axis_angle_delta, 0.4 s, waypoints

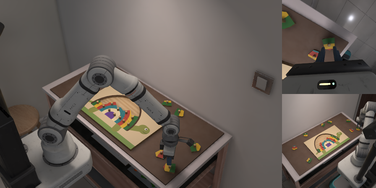R 392 -389 874, 0 0 -100, -84 -55 0, 26. Base. Camera -346 -1012 2068, 52 57 -64, 72 -70 -3

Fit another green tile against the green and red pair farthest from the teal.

position: 0.2 -0.3 -3.6; rotation: 0.07 0.00 -1.00 0.5
base: 0.0 0.0 0.0
